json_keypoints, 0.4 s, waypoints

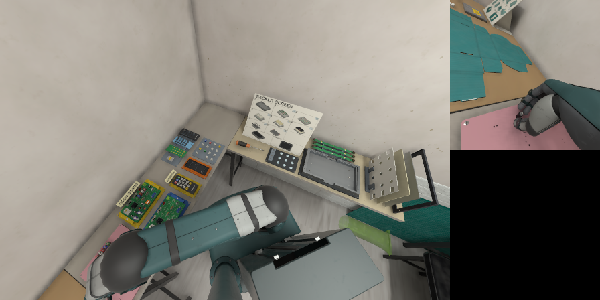R 10 662 834, -13 4 -99, 13 99 2, 17, tips 15 31 124, 24 63 126, 6 63 125. Base. Camera 6 151 1683, 51 -18 -84, -32 -95 0
{"arm": {"points": [26.0, 657.2, 953.2, 7.6, 643.8, 834.0, 12.5, 680.6, 834.9], "thumb": [15.1, 30.7, 124.0], "index": [23.6, 62.8, 125.7], "middle": [6.5, 62.8, 125.3]}, "base": [0.0, 0.0, 0.000]}

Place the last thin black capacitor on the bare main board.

{"arm": {"points": [25.8, 657.2, 948.5, 7.4, 643.8, 829.2, 12.4, 680.8, 830.2], "thumb": [14.9, 30.5, 124.5], "index": [23.6, 63.0, 125.8], "middle": [6.5, 63.0, 125.4]}, "base": [-0.1, 0.0, 0.000]}
